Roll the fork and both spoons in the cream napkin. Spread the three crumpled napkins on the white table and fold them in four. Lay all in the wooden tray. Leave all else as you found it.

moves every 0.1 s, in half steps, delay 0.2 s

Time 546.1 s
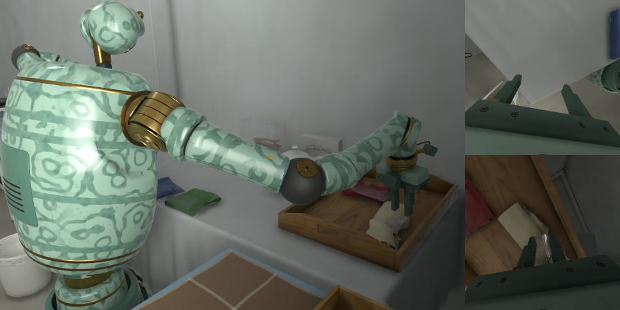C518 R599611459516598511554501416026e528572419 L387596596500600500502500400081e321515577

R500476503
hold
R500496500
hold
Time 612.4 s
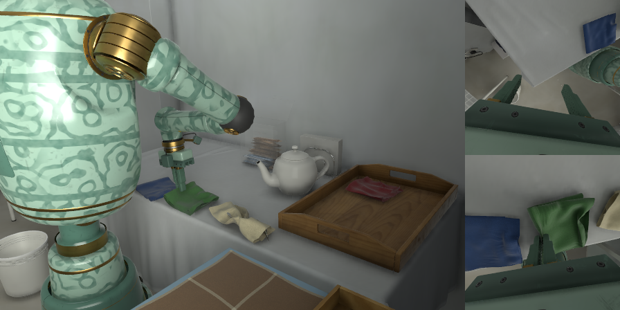C518 R453618520510599491576487437005e497550474 L387558596500600500502500400081e328467573

R507472493494500494500
R507470493494500494500
R508470491494500494500
R510474493496500496500
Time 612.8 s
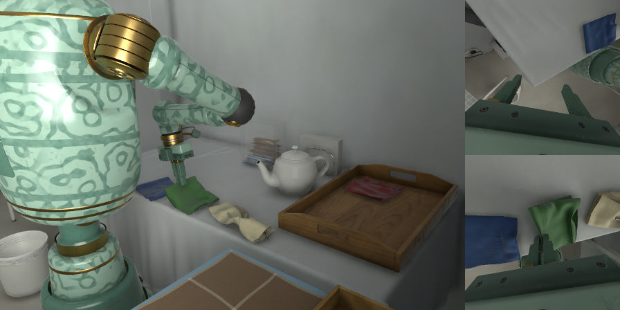C518 R454612519514598487576481438005e498546477 L387558596500600500502500400081e328467573

R507478493497500497500
R504482496497500497500
R503488497
R501494499
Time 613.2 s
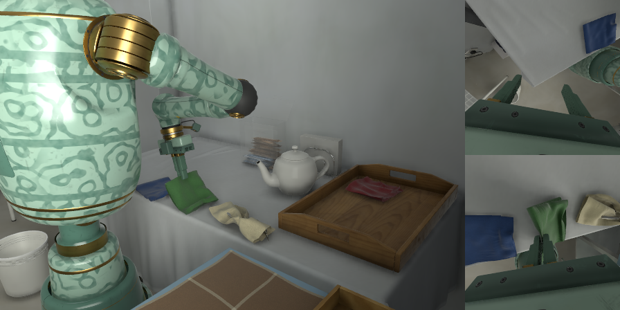C518 R456607517517597485575477438005e500541479 L387558596500600500502500400081e328467573

hold
hold
hold
R501494499
R503488497
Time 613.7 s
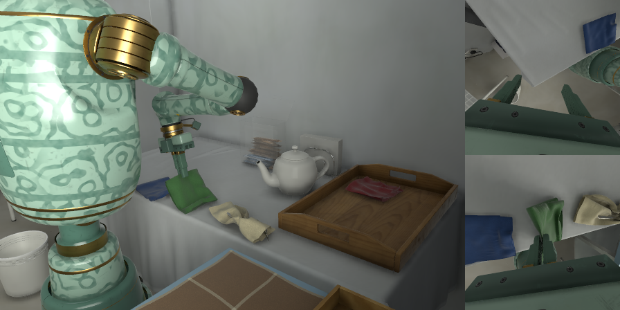C518 R456606517517597484575476438005e500539480 L387558596500600500502500400081e328467573

R504480496501500501500
R507474493
R508468491503500503500e518486490
R510462490503500503500e521482487
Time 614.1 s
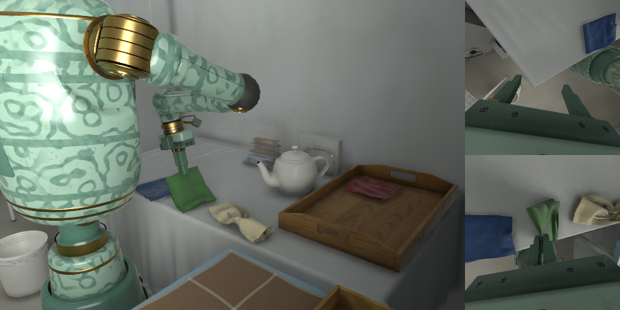C518 R457603517517597485575477438005e502538480 L387558596500600500502500400081e328467573

R511460488502500504500
R511460488502500504500
R512462487503500503500
R512464487503500503500
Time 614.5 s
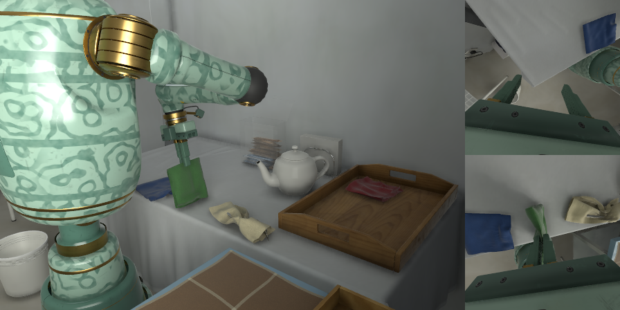C518 R459595514514598487576481438005e506533477 L387558596500600500502500400081e328467573

R514466486502498504500
R517468485502494504500
R518468484503490503500
R519468483504486504500e523490467
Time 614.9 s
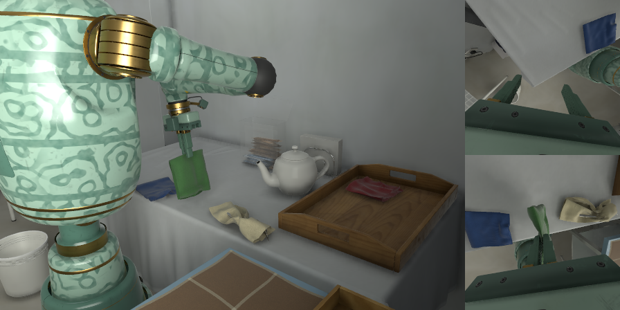C518 R462587512512599489577484438005e511528474 L387558596500600499502499400081e328467573

R524466481503482506500e523492461
R525468477503480506500e525488460
R526470478503476503500e525486460
R526472478503474503500e522492457
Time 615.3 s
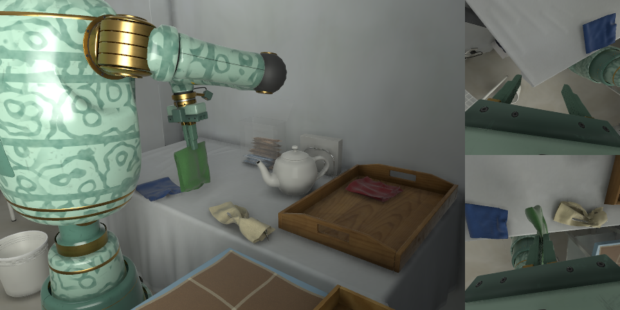C518 R467580508509599493584489447005e516525466 L387558596500600500502500400081e328467573

R528472477503474503500e520496453
R531476474503474503500
R532480475504474501500
R533484474503476500500
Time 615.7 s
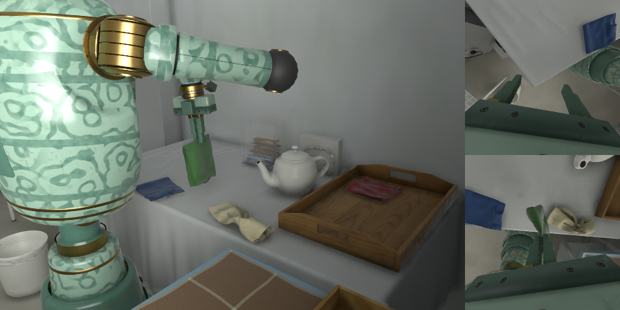C518 R473574503507600498593492464005e521523457 L387558596500600499502499400081e328468573

R533488471501478499500
R535490470501478499500
R539490468503476500500
R540490467503476500500
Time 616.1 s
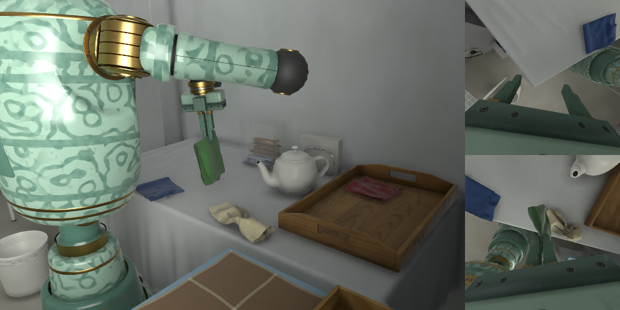C518 R480571497507600501598493481005e524523445 L387558596500600499502499400081e328468573

R543492464503476497500
R544492462503476497500
R549492461503476497500e493502421
R550492459503476494500
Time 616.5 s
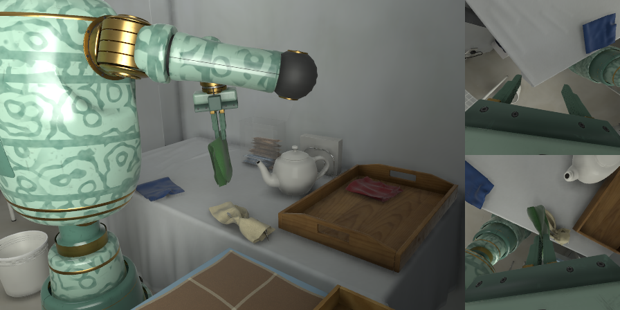C518 R489569490508600505600492499005e526523430 L387558596500600499502499400081e328468573

R553494459503476494500
R551494461503476494500
R550496462503476494500
R550496462503476494500
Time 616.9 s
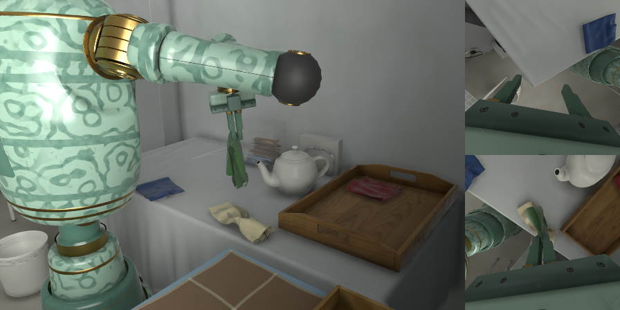C518 R500568481509599509598489517005e523522413 L387558596500600499502499400081e328468573

R552496464503476494500
R550496465504478493500
R547498468503480491500
R547498471503480491500
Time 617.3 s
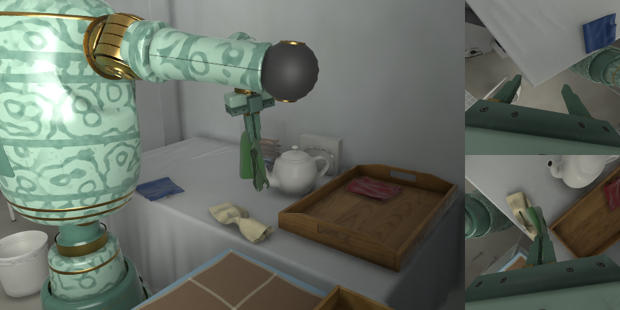C518 R511567473511599512593485534005e519517397 L387558596500600500502500400081e328468573

R549498475503480491500
R553500479503482491500
R559502485504482490500
R566504489503480489500
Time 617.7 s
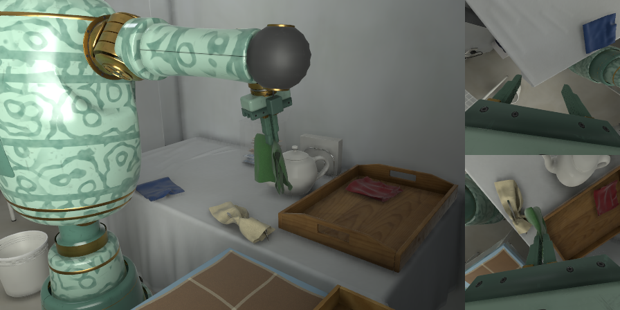C518 R521567467515598516586479547005e514511387 L387558596500600500502500400081e328468573

R569504494503480489500
R572504500504480487500
R574504504504482487500
R572506508505484489500
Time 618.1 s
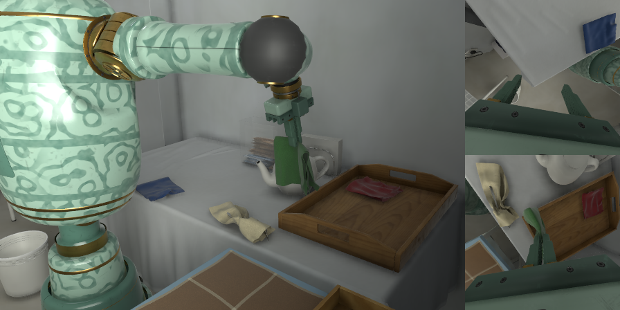C518 R535568465519596521577472558005e511509384 L387558596500600500502500400081e328467573

R571508515505486489500
R567508520507490487500
R559508526507492487500
R550508531507494490500
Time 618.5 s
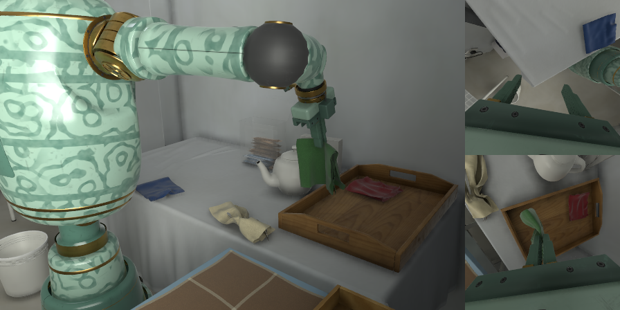C518 R551569468524593526567464565005e512510385 L387558596500600500502500400081e328467573

R545510537508498491500
R543512541510500490500
R546516547511500488500
R548518551511500488500
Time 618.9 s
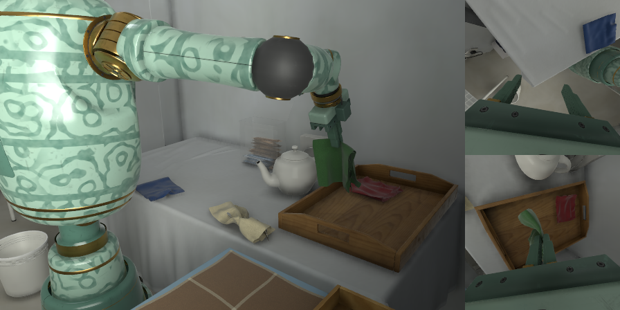C518 R562572474530590532562456565005e515515391 L387558596500600500502500400081e328467573

R551522554511502488500
R552524555514502488500
R552526555514500488500
R548526554511500488500e510528548
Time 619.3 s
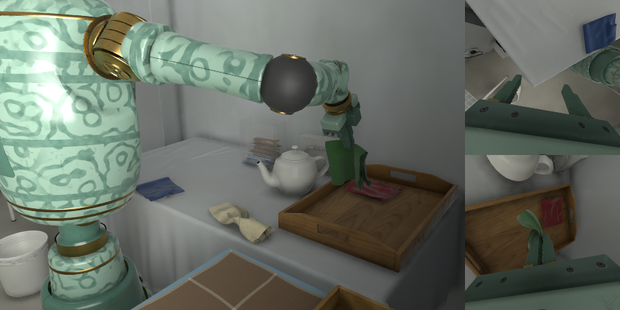C518 R573576485537585539558447562005e519523399 L387558596500600500502500400081e328467573

R545524551511502488500
R539520546510502490500
R523514528506500494500
R506504511503500497500
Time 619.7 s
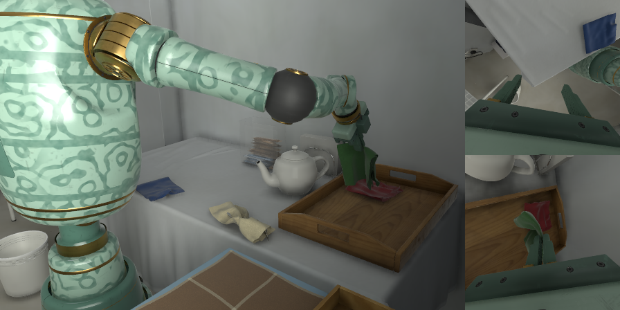C518 R584581496543578545554437557005e521529410 L387558596500600500502500400081e328468573

hold
hold
R512506514503500497500
R523514525504500496500
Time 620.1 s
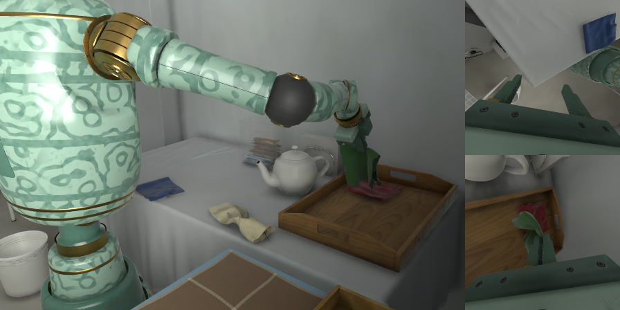C518 R586582498545576547552435556005e521531413 L387558596500600500502500400081e328468573

R522512524506500497500
R514506514504500496500
R506502506503500497500
hold
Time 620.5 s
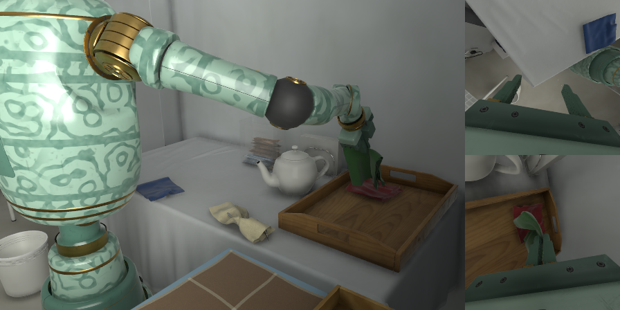C518 R590585502546574549551433554005e521534418 L387559596500600500502500400081e328468573

hold
hold
hold
hold
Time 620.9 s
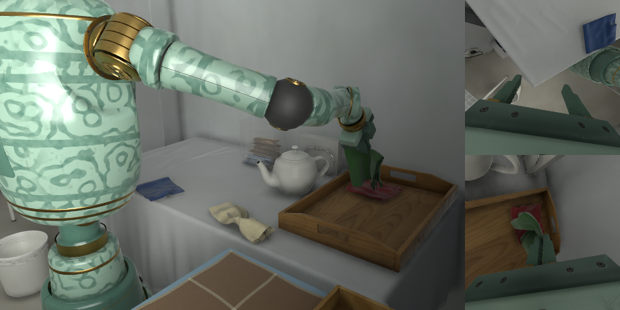C518 R590585503547573549550432553005e521534419 L387558596500600500502500400081e328468573

hold
R500498500
hold
hold
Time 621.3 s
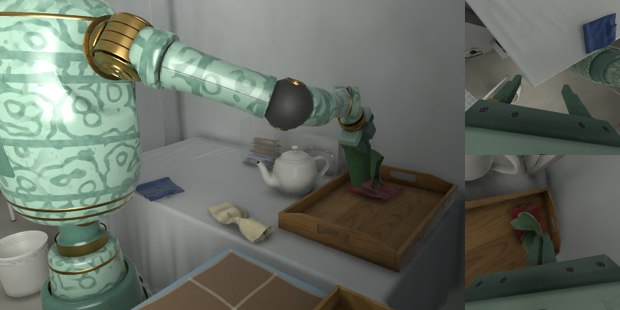C518 R590585503547573549550432553005e521534419 L387558596500600500502500400081e328468573

hold
hold
hold
hold
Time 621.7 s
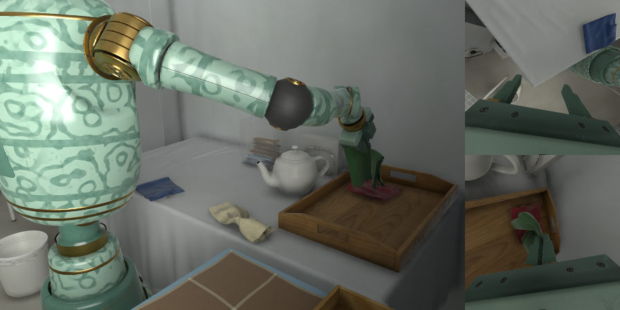C518 R590585503547573549550432553005e521534419 L387558596500600500502500400081e328468573

hold
hold
hold
hold
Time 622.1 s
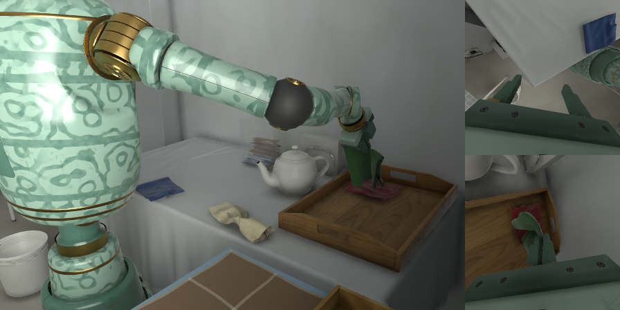C518 R590585503547573549550432553005e521534419 L387558596500600500502500400081e328468573

hold
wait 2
R497504497501500499500
R494510494
R491516492503500497500
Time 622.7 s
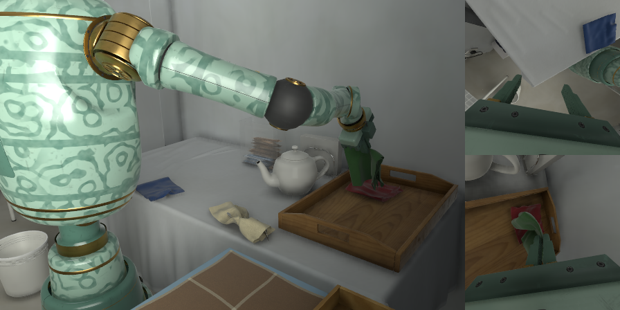C518 R590585503547573549550432553005e521534419 L387558596500600500502500400081e328468573

R488520489504500496500
R488524486504500496500
R487522485504500496500
R485522483
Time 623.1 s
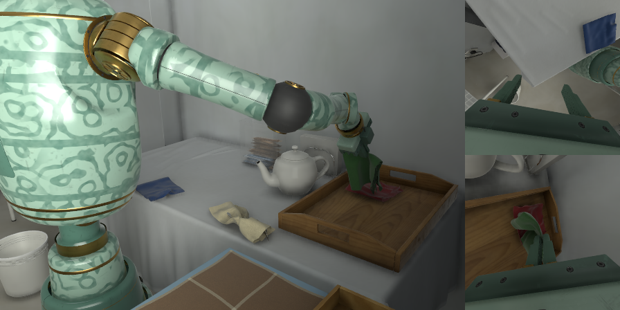C518 R589588501548571551549430552005e520536416 L387558596500600500502500400081e328468573

R483522483
R483522481
R480524478
R478524476
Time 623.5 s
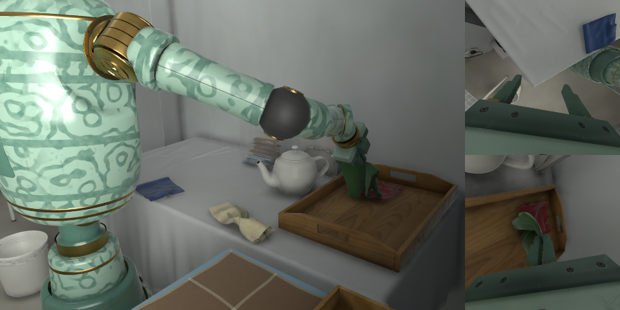C518 R586593498550569552547428551005e518537412 L387558596500600500502500400081e328468573

R478522476
R481520479
R483518483
R486512486
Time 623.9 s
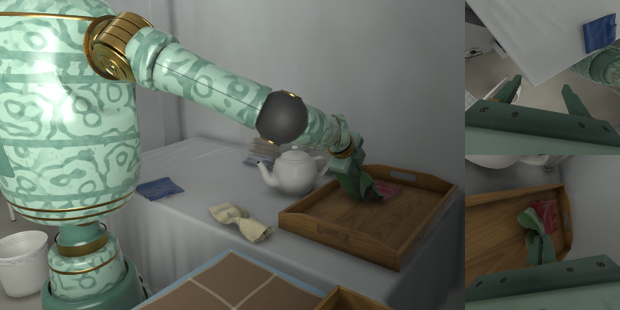C518 R581599493550569552547428551005e517538407 L387558596500600500502500400081e328468573

R491506492
R496504496
hold
hold
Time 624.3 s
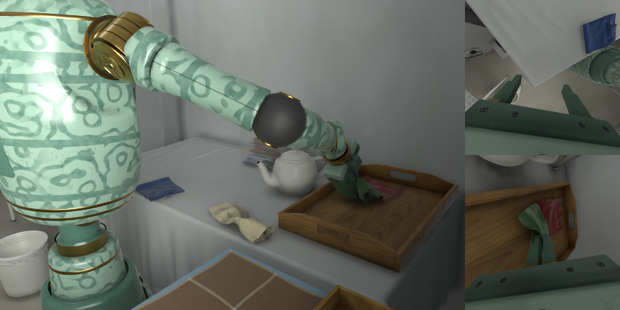C518 R578602490550569552547428551005e515538404 L387558596500600500502500400081e328468573

hold
R499496499499500501500
R499494499496500504500
R500490497493500507500
R500488497490500510500
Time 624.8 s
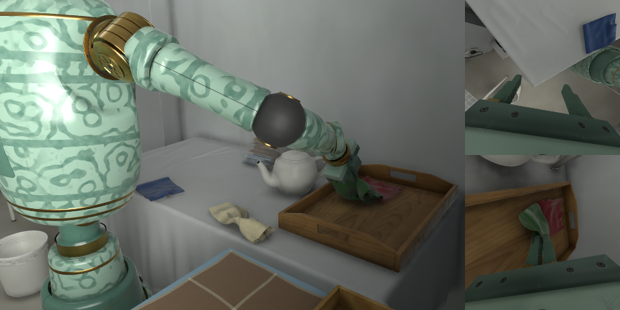C518 R578602490549570552548429551005e515538404 L387558596500600500502500400081e328468573

R499482499488500513500
R497478497485500513500
R496476496482500516500
R496474496482500519500
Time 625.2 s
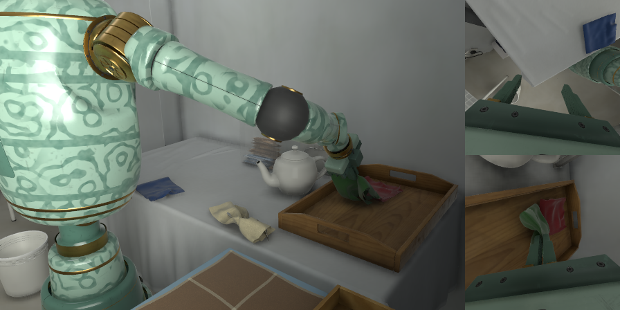C518 R578599490544576547553436555005e517535406 L387558596500600500502500400081e328468573

R497472497482500519500
R497472497479500519500
R496472496478500520500
R494472497479500519500
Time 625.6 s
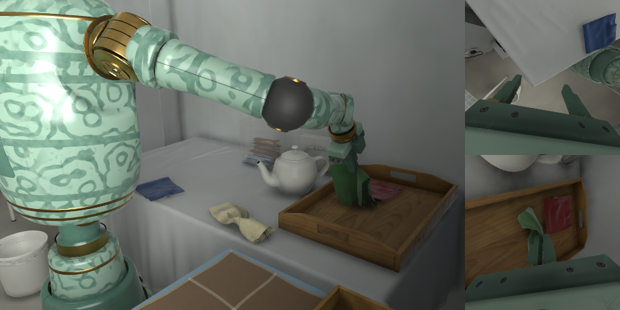C518 R577594489534587536560450563005e520532410 L387558596500600500502500400081e328468573

R496472496479500519500
R497472497481500517500
R497474497482500516500
R497478497483500515500
